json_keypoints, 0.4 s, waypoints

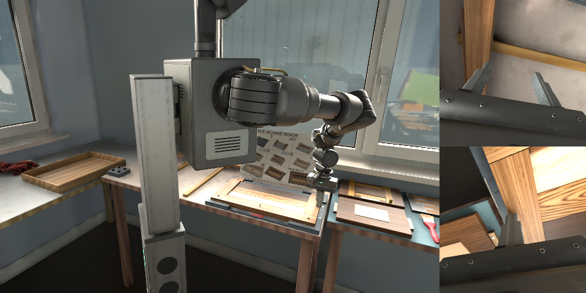R 524 -15 44, 0 0 -100, -59 81 0, 0. L 286 559 94, 0 0 -100, -75 -67 1, 73. Base. Camera -207 -756 593, 35 89 -30, 93 -36 0
{"right": {"points": [523.7, -15.2, 164.3, 529.9, -23.2, 44.3, 518.0, -7.1, 44.3]}, "left": {"points": [286.2, 559.0, 214.4, 251.1, 527.8, 94.6, 320.2, 589.5, 94.1]}, "base": [0.0, 0.0, 0.000]}

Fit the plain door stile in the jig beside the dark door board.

{"right": {"points": [524.2, -15.5, 149.2, 530.1, -23.3, 29.2, 518.2, -7.1, 29.2]}, "left": {"points": [286.2, 654.8, 203.7, 250.8, 624.3, 83.9, 320.0, 685.9, 83.5]}}
